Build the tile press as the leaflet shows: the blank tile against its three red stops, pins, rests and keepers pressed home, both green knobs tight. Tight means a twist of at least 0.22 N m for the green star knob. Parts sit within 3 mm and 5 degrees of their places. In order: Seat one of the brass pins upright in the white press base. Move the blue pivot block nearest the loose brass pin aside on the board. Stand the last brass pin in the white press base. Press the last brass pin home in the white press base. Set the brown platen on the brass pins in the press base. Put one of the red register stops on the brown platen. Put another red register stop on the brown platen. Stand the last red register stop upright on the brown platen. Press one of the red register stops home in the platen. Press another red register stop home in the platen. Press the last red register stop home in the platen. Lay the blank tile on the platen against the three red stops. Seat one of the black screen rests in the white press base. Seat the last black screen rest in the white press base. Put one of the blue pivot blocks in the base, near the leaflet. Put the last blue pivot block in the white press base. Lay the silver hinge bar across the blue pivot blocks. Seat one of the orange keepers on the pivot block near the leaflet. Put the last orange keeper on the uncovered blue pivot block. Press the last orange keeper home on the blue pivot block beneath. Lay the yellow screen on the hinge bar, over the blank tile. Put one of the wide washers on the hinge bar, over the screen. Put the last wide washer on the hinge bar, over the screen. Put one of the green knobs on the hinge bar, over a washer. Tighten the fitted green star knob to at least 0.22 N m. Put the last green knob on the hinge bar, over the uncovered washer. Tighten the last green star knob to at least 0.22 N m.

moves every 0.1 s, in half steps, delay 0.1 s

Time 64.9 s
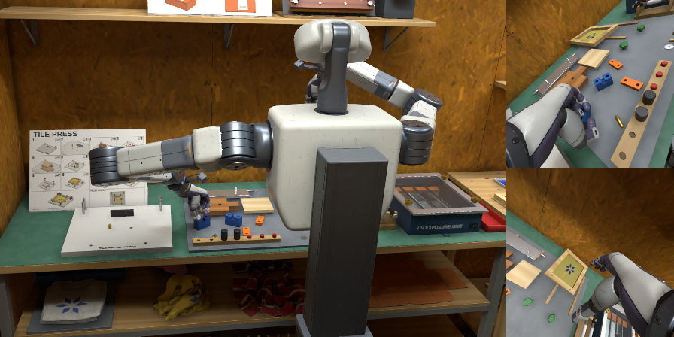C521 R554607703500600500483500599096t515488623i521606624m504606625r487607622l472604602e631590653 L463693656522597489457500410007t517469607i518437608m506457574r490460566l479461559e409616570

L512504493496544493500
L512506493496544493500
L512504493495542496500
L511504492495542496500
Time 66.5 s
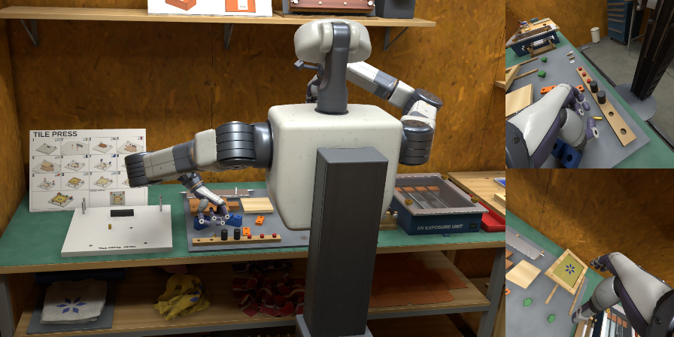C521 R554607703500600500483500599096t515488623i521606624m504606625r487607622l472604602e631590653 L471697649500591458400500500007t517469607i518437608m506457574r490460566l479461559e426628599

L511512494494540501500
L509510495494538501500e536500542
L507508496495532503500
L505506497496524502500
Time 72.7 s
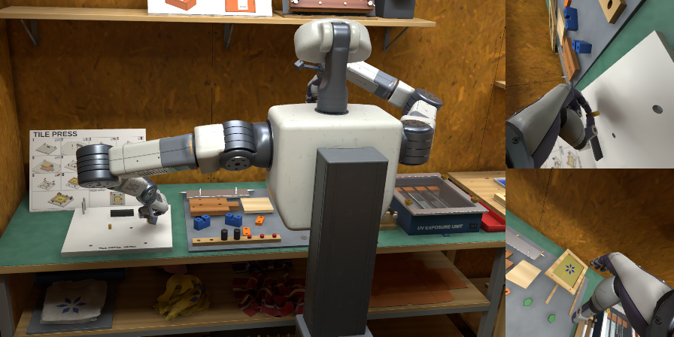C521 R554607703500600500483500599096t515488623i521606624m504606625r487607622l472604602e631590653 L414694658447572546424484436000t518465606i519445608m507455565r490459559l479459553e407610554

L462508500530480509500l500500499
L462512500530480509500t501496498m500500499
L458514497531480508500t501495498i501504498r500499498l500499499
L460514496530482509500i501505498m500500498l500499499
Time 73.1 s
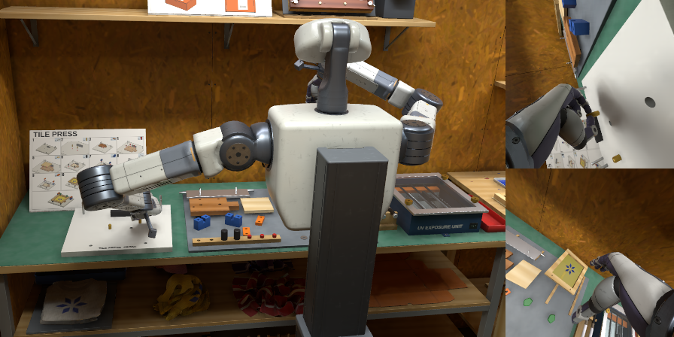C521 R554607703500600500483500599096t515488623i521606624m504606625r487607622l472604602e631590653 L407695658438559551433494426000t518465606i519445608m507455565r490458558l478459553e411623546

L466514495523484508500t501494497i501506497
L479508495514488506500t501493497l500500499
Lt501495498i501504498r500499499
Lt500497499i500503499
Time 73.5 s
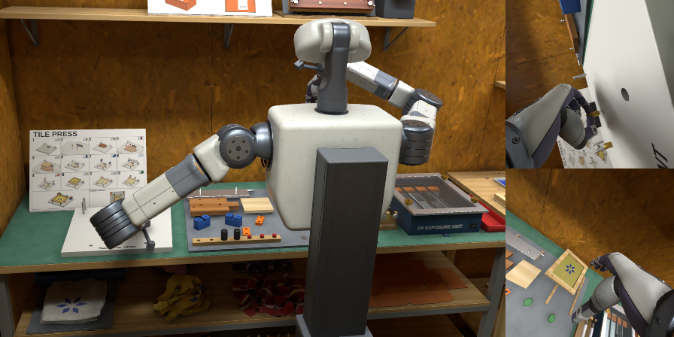C521 R554607703500600500483500599096t515488623i521606624m504606625r487607622l472604602e631590653 L400697657430548552442503419000t518465606i519446608m507455563r490457557l478458551e421641538

L499498503m500500501r500500501l501500501
hold
Li501503498m500500502
hold
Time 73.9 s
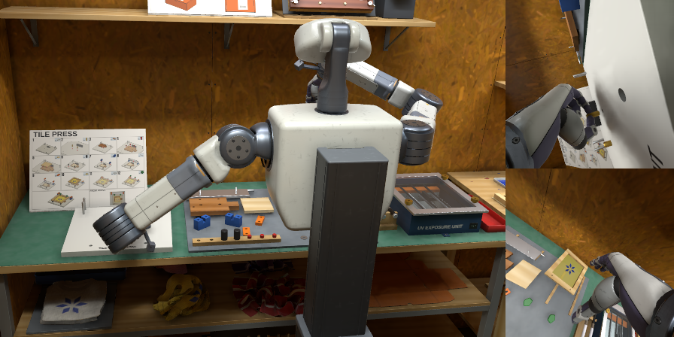C521 R554607703500600500483500599096t515488623i521606624m504606625r487607622l472604602e631590653 L400697657429548552442504418000t518465606i519445608m507455564r490457557l478458552e422642537

hold
L501506502500500504500
L503514501500500509500
L502518499
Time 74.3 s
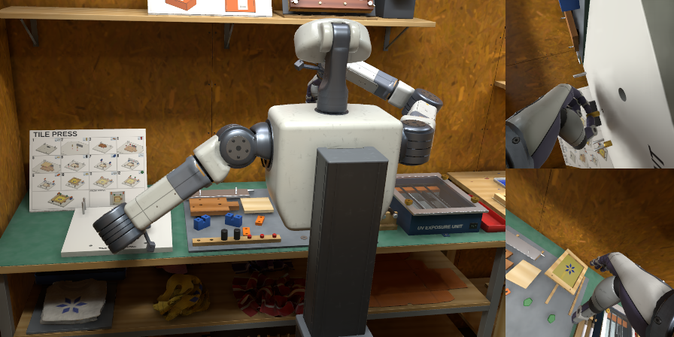C521 R554607703500600500483500599096t515488623i521606624m504606625r487607622l472604602e631590653 L400697657429547552442503418000t517465606i519445608m507455565r490457557l479458552e423642537

L500516500
hold
L500506500
Lt501495498i500504498l500501501
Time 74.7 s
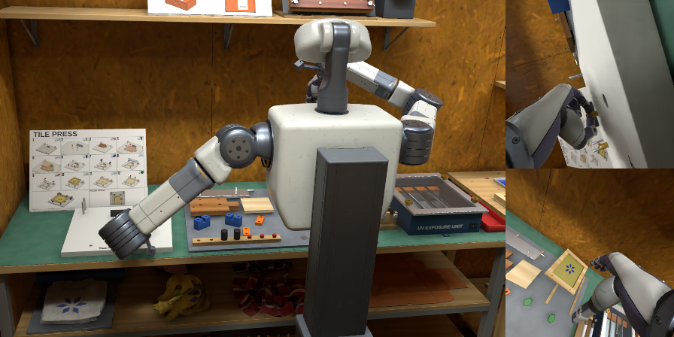C521 R554607703500600500483500599096t515488623i521606624m504606625r487607622l472604602e631590653 L400700658427545552442502418000t517465606i519445608m507455565r490457557l479458552e425646538

Li500505498m500500499l500501500
Lt502494497i501506497r500500499l500500499
L500504500t502491496i502509495
L500508500t502488494i502511493m500500499
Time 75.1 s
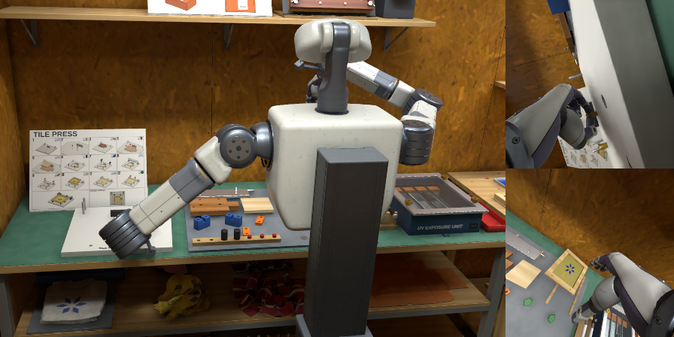C521 R554607703500600500483500599096t515488623i521606624m504606625r487607622l472604602e631590653 L400700657427545552442502418000t517465606i519445608m507455564r490457557l478459552e426646538

L500514500t502487493i502512492
L499516498
L499518498m500500499
L497522499
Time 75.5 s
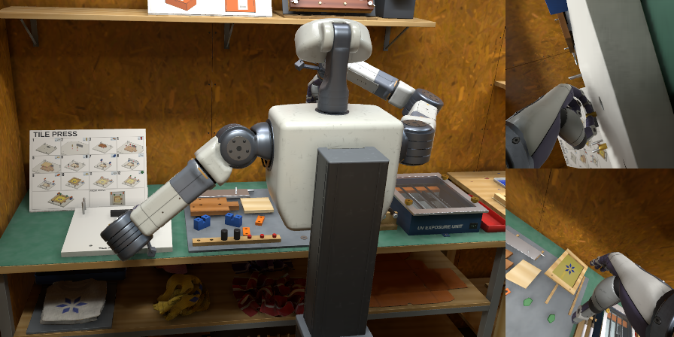C521 R554607703500600500483500599096t515488623i521606624m504606625r487607622l472604602e631590653 L400701658427544552442502418000t517464606i520445608m507455564r490457557l478459551e426647538

L497524499
L497524499
hold
L500512500
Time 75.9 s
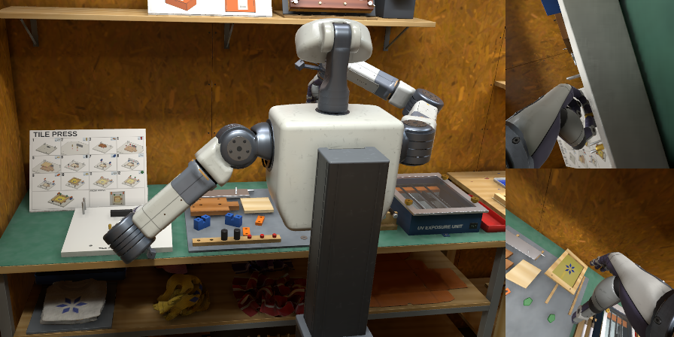C521 R554607703500600500483500599096t515488623i521606624m504606625r487607622l472604602e631590653 L400702658427544553442502418000t515464605i520445608m507455563r490457557l478459551e428649538

L500506500t505487494r500499499
L500502500
L500498500t503494497i501507496
Lt499500500i500501500r500501500
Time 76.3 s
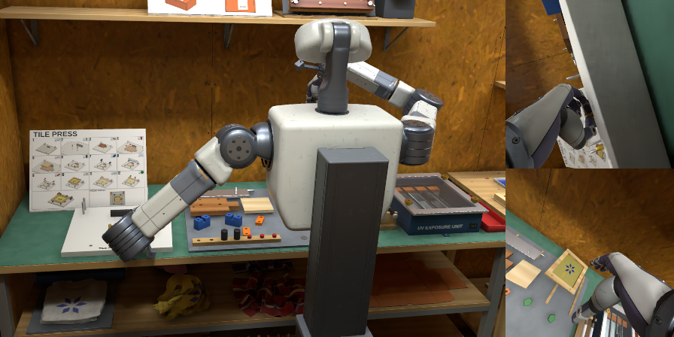C521 R554607703500600500483500599096t515488623i521606624m504606625r487607622l472604602e631590653 L400702657428545552442502418000t516464606i520445608m507455563r490457556l478459551e427648538

L500496500t499502500i499498500
Lt499505501i499495500
L498496501t500507501i499491500m500501503r500501502l500501501
L498496501t502505500i499492499m500501506r500501504l501503503
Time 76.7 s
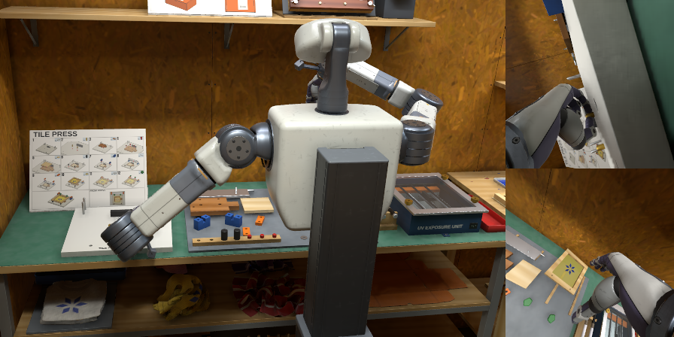C521 R554607703500600500483500599096t515488623i521606624m504606625r487607622l472604602e631590653 L400702657427545552442502418002t515467606i519443608m507455563r490458556l478459551e427647538

Lt502501500i499496500m500500507l501502505
Li499499500m500500506r500501506l500501503
Lt501498500m500500505l500500502
Lm500500504r500501505l500500502
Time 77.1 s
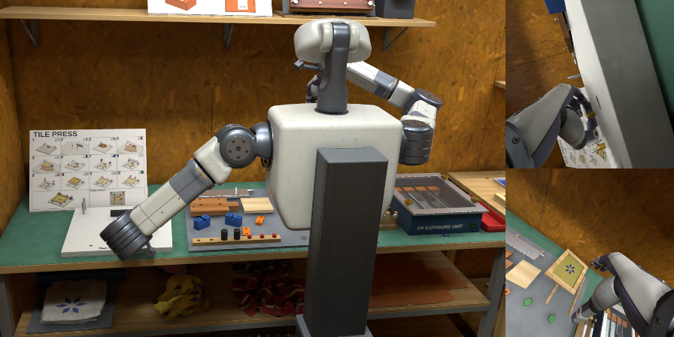C521 R554607703500600500483500599096t515488623i521606624m504606625r487607622l472604602e631590653 L400701657427545552442502418009t517471607i518436608m507456570r490459561l479461555e426647538

Lr500500502
L500498500r500500502
L500488500l501500502
L500478500
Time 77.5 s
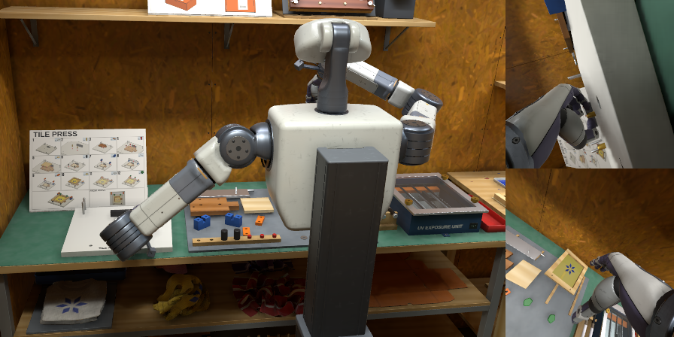C521 R554607703500600500483500599096t515488623i521606624m504606625r487607622l472604602e631590653 L400701657427545552442502418008t518469606i518436608m507456574r490460565l478461557e426647538

L500480500500492491500
L500490500499484480500t500496500i500505500l500500501
L501496502498478471500
L500496500497474468500t500496500i501505500
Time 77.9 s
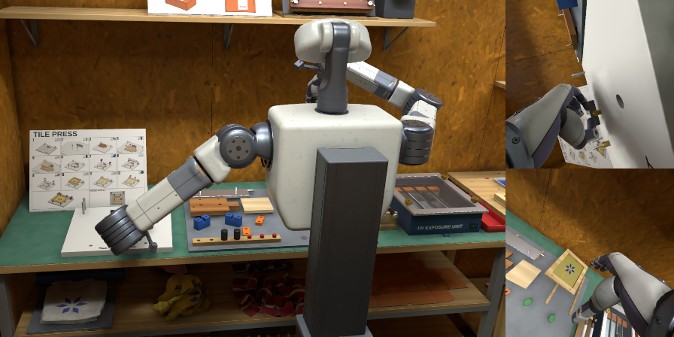C521 R554607703500600500483500599096t515488623i521606624m504606625r487607622l472604602e631590653 L400698657428549549446505416007t518469606i518437608m507456574r490460566l479461559e423643538

L500496500496474466500i501505500
L500496500496474466500i501505500
L500496500496472466500t500498500i500505500
L500496500496472466500t500498500i500505500
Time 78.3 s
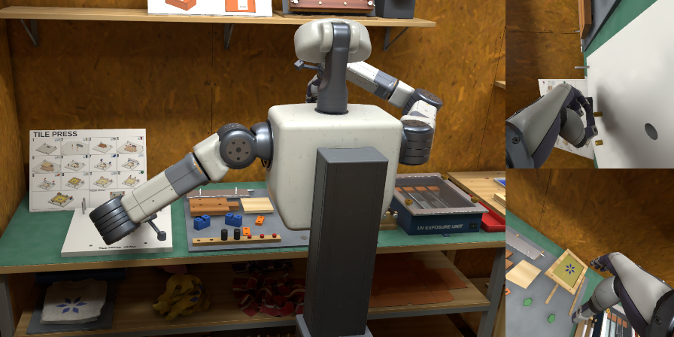C521 R554607703500600500483500599096t515488623i521606624m504606625r487607622l472604602e631590653 L400698657433565536463513408000t518465606i519444608m507456574r490460566l479461559e419638541

L498496501496472466500t500497500
L498498501496474466500t500497500
L498498501496472466500t500496500i500501499
L497496499497472468500t500495499
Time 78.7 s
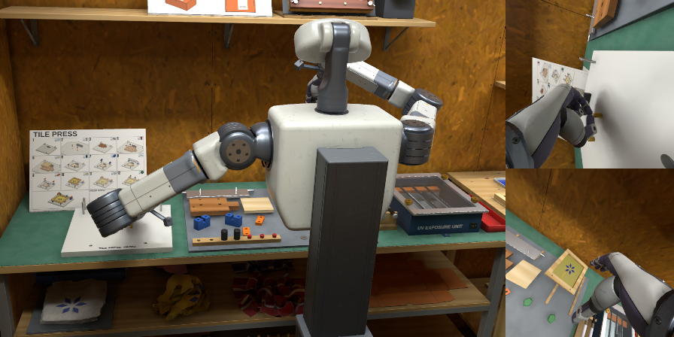C521 R554607703500600500483500599096t515488623i521606624m504606625r487607622l472604602e631590653 L400698656445580522484516403000t518462607i519448608m507456574r490460566l479461559e417635545

L497496499497472465500t500500499i500502499
L496498500496474466500t500499498i501504498m500500499r500500499l500500499
L496498500496474466500m500500497r500500497l500500498
L497500499497474468500l500500497
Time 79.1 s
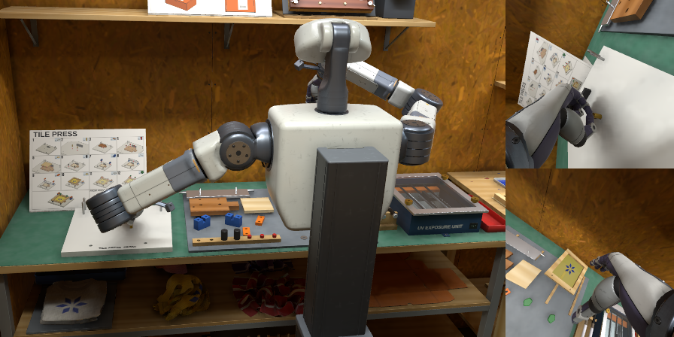C521 R554607703500600500483500599096t515488623i521606624m504606625r487607622l472604602e631590653 L400698656461591511506515401000t517461606i519449608m507456574r490460566l479461559e415634547

L497500499497472468500i500502499m500500497r500500497
L497500499496472466500m500500497r499500498l500499498
L496498500496474466500r499499498
L495500498498476470500
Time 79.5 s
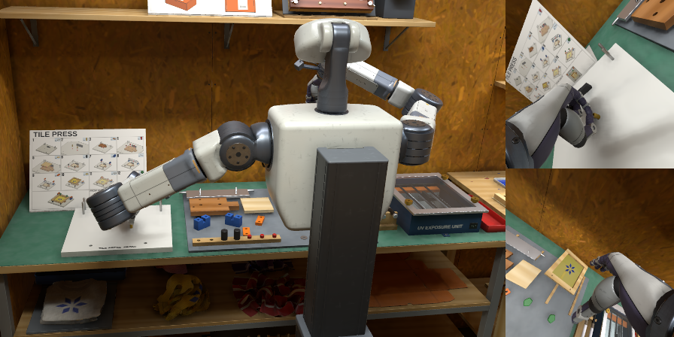C521 R554607703500600500483500599096t515488623i521606624m504606625r487607622l472604602e631590653 L401698655481598503527508404000t517461606i519450608m507456570r490460562l479461556e415633550

L497500499499480476500r500499499e497496508
L497502499499484480500l501500499
hold
hold
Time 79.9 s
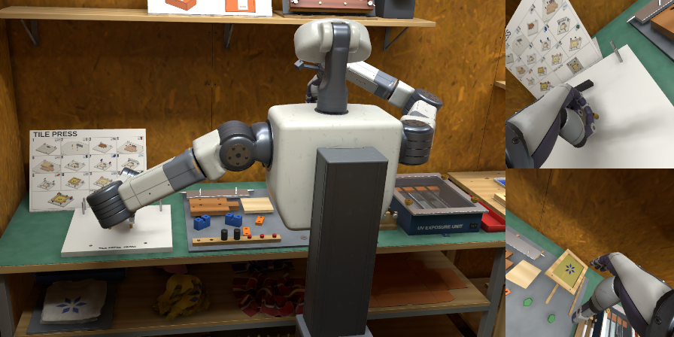C521 R554607703500600500483500599096t515488623i521606624m504606625r487607622l472604602e631590653 L401698655499600500541501409000t517461606i519450608m507456569r490459561l478460555e415633552

hold
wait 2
L500504500
L499510498
L499516498i500501499
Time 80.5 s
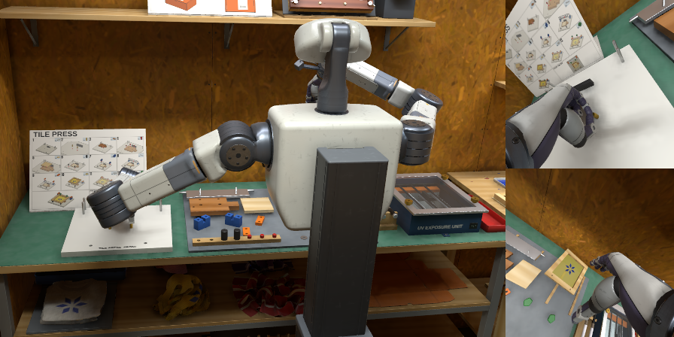C521 R554607703500600500483500599096t515488623i521606624m504606625r487607622l472604602e631590653 L401699655500600500542500409000t517461606i519450608m507456569r490459561l479460555e415633552

L499516498
L500516500
L500516500
L500522500t500499499
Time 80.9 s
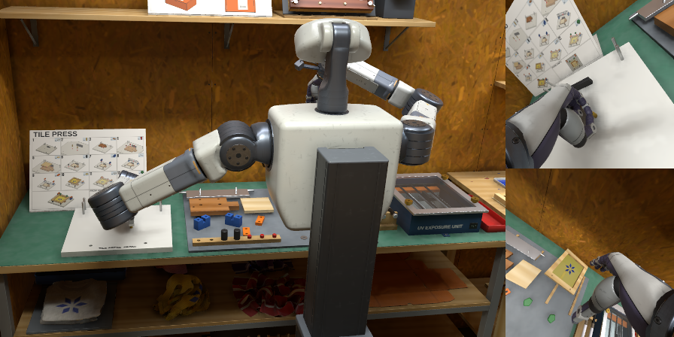C521 R554607703500600500483500599096t515488623i521606624m504606625r487607622l472604602e631590653 L400701655500600501542501409000t517461606i520450606m507456569r490459561l479460555e415634552

L501526497
L501530497i500500501
L501534497
L501532497
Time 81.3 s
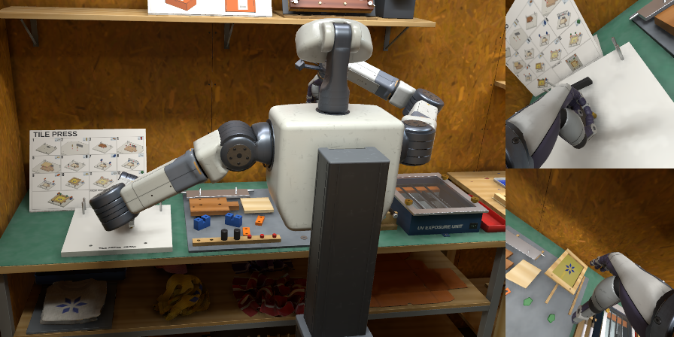C521 R554607702500600500483500599096t515488623i521606624m504606625r487607622l472604602e631590653 L400702655500600502542502409000t518462605i520451605m507456569r490459561l479460555e416635552

hold
Lt501494498i501503500
Lt501491497i501505499m500500499r500500499
Lt500494499i500503501m500500498l500499499
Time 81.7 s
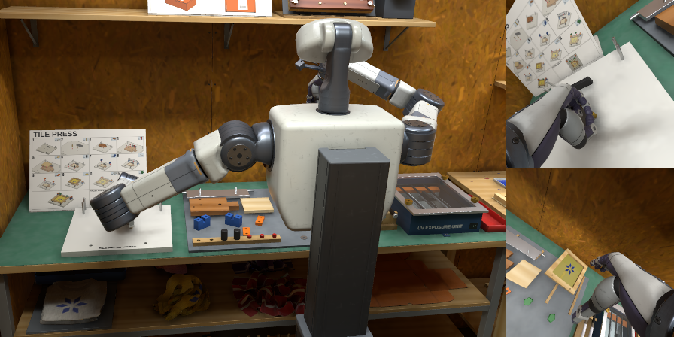C521 R554607702500600500483500599096t515488623i521606624m504606625r487607622l472604602e631590653 L400702655500600502542502409000t518462604i521451604m507456569r490459561l479460555e416635552

L503524496t500495500i499502501m500500499l500499500
L505512497t500499501i498497503m500500503r500500502l500500502
L501500497t500504502i498491503m499500506l501502503
L501488497t500506502i498488503m499500506l500501502
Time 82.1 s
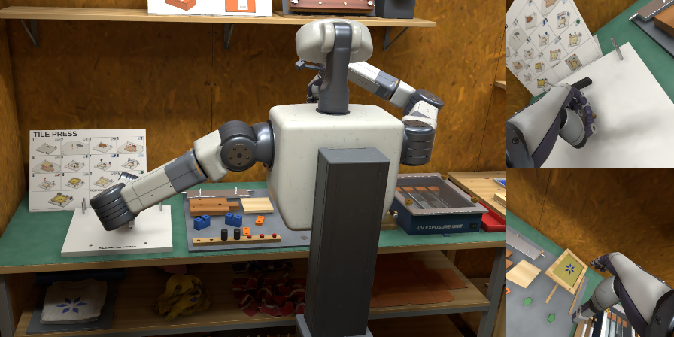C521 R554607703500600500483500599096t515488623i521606624m504606625r487607622l472604602e631590653 L401702655500600501542501409000t517462605i520450605m507456569r490459561l479460555e416635552

L499484498i498487503r500500502l500500502
L499486498i498492502m500500502r500500502l500500502
Li499498500r500500502
Lr500500502l500500502
